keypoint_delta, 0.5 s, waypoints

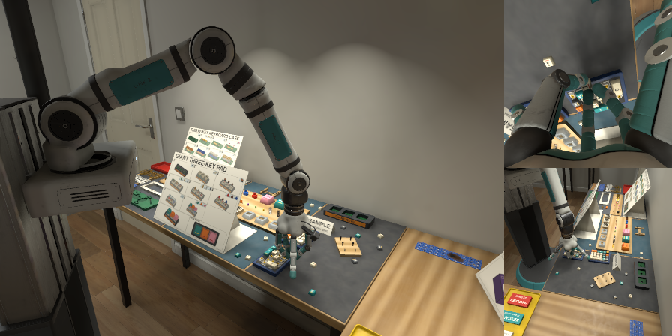R 116 580 807, 0 100 0, -91 0 42, 13, tips 0 -14 146, 110 -35 132, 9 12 146, -9 12 147, -111 -36 131. Base. Camera 644, -1 34 94, 100 2 0

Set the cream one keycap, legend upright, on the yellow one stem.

R425511527496501504502501495t500501500i500500499m500500500r500499499l500500500 B500500500
